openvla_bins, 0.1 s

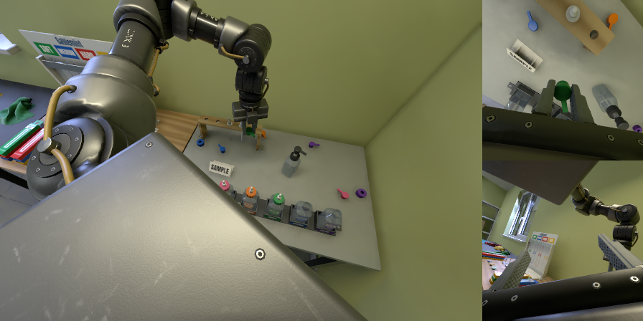R -55 143 437, -53 -85 -4, 83 -51 -23, 110. L 29 -111 669, 0 55 84, 98 -15 10, 25. Base. Head 43 56. Camera 706, 0 -55 -83

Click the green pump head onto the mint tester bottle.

128 128 128 128 128 128 255 137 145 115 128 144 152 34 128 128 128 128 128
